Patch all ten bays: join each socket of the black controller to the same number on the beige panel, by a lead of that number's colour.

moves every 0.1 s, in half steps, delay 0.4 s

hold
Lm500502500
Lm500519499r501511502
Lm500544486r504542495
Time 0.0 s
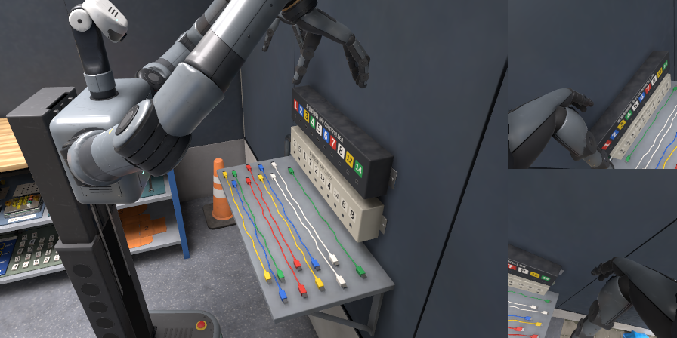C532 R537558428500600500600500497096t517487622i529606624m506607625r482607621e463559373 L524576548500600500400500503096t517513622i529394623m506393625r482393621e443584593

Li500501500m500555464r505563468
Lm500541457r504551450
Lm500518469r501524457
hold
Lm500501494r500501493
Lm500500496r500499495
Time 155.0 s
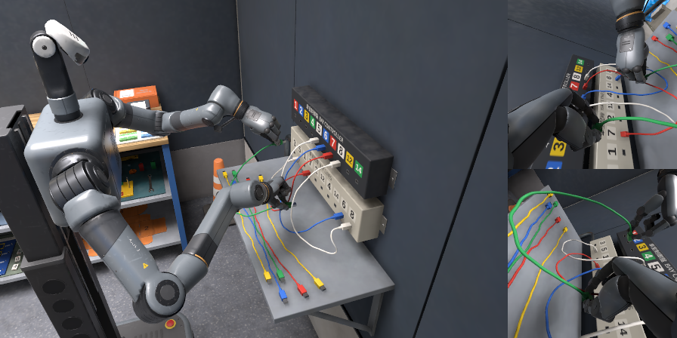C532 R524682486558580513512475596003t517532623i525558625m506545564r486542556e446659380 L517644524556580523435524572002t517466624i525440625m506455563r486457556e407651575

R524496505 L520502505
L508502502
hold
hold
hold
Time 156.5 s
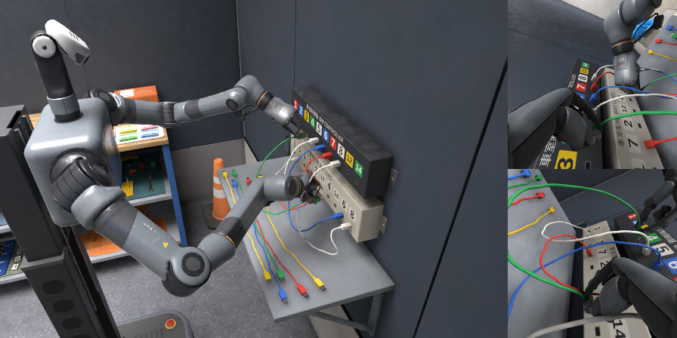C532 R544682491558580514512475596003t515532623i524557625m506545564r486542556e459652392 L534641526560579513447527581002t517466624i525440625m506455563r486457556e418641573

hold
hold
hold
hold
hold
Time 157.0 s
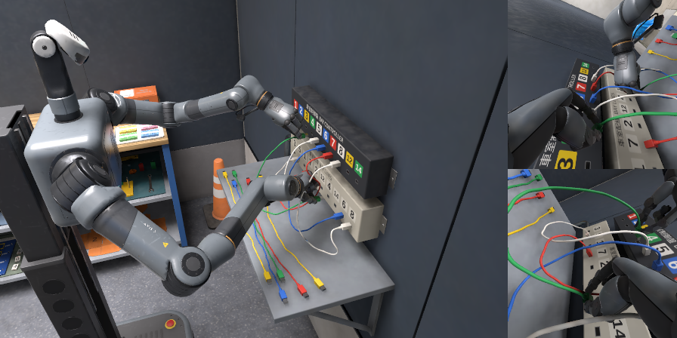C532 R544682491558580514512475596003t515532623i524557625m506545564r486542556e459652392 L534641526560579513447526581002t517466624i525440625m506455563r486457556e418641573

R510498504496498500500 L506496504502502504500
R520496507494498500500 L512492509502506506500
R520498507496498500500 L516494509
R516500505 L514498507
R512498503 L510500502
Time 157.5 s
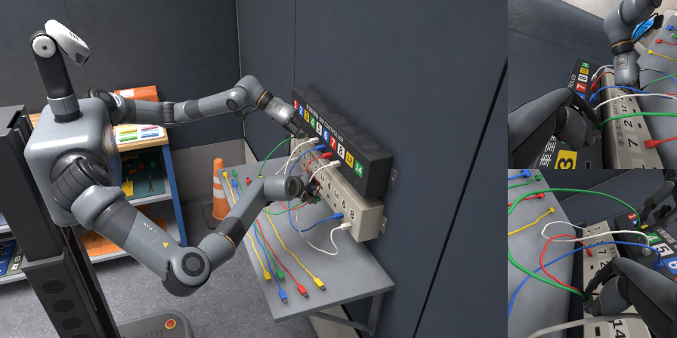C532 R544682491558580514512475596003t515532623i524557625m506545564r486542556e459652392 L534641526559579513447526581002t517466624i525440625m506455563r486457556e418641573

R508496502 L506498502
R504500498 L502498504
R504500494 L502500506
R502500502 L504502498
R502500510 L506500490
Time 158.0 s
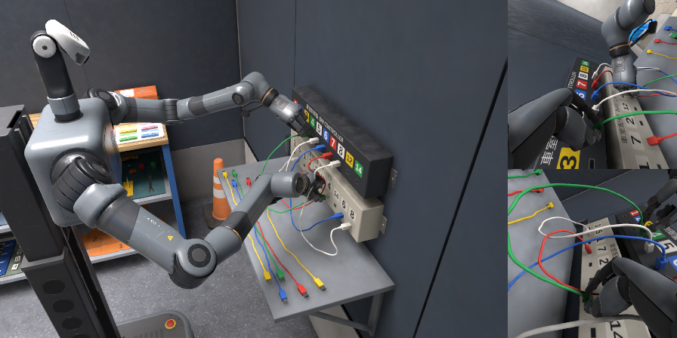C532 R549681493558580512511477597003t515532623i524557625m506545564r486542556e463650395 L537640528558581512449524582002t517466624i525440625m506455563r486457556e421638572

R504502506 L504500494
R504500498 L502502504
R504500496
hold
hold
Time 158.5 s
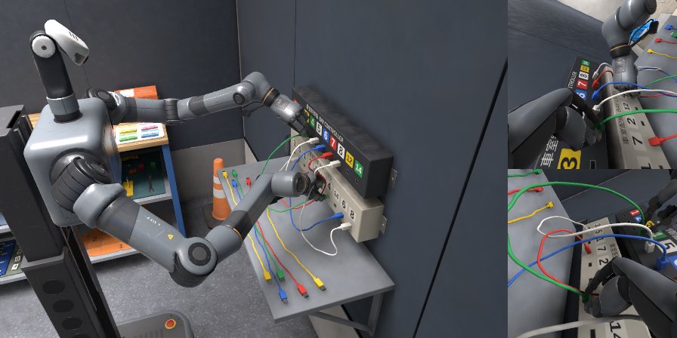C532 R549681494558580512511477597003t514532623i524557625m506545564r486542556e463649396 L538640527558581512449524582002t517466624i525440624m506455563r486457556e422638572

hold
hold
hold
hold
hold
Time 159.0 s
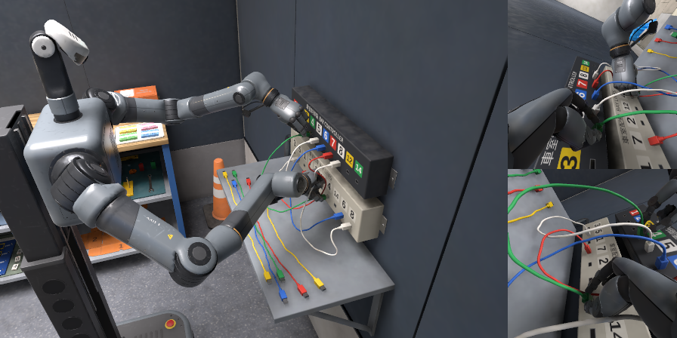C532 R549681493558580513510477597003t514532623i524557625m506545564r486542556e463649396 L538640528558581512449525582002t517466624i525440624m506455563r486457556e422638572

hold
hold
hold
hold
hold
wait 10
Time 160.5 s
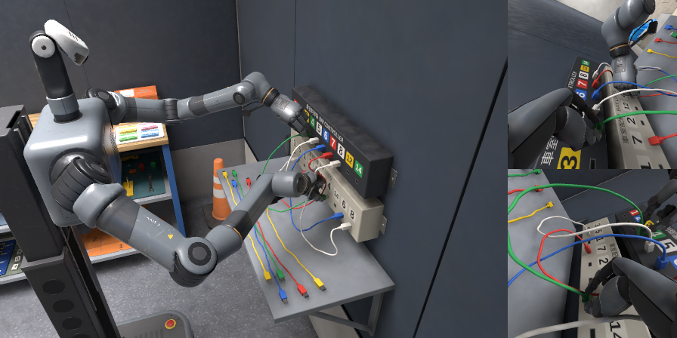C532 R549681493558580513510477597003t514532623i524557625m506545564r486542556e463649396 L538640528558581512449525582002t517466624i525440624m506455563r486457556e422638572

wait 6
R510502498t505518495i499483493 L510502504t503482494i498517494
R516504501t505522493i498479491 L516502507t504479492i499520492
R518504501t505522492i498479490 L518504507i498520491
R520506501t505523492i498479490 L520508507t504478492
R520508501t506523492 L520508507
R522508501 L522508507
hold
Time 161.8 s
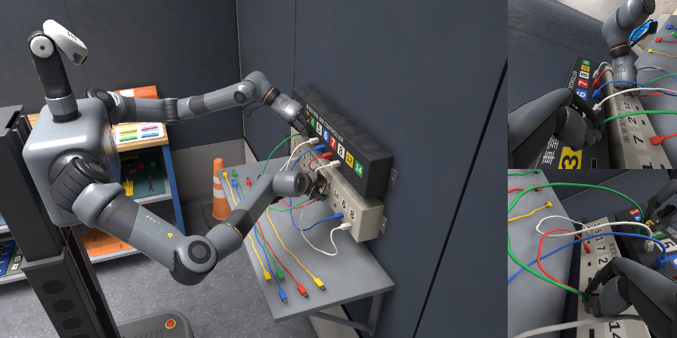C532 R550681494558580513510477597002t513532623i524556625m506545564r486542556e464649397 L538640528558581512449525582001t517466624i525441625m506455563r486457556e422637571

hold
R514508499 L514508505t504483494i499515494
R508506498t505517495i499487494m500499502r500500502 L508506502t501494498i499505498
R502504498t504504499i500501499m500500506r500498506 L502504500t500501500i500499500
R496502496t504496500i501510500m500499510r500499507 L496502500500498502500t500501500
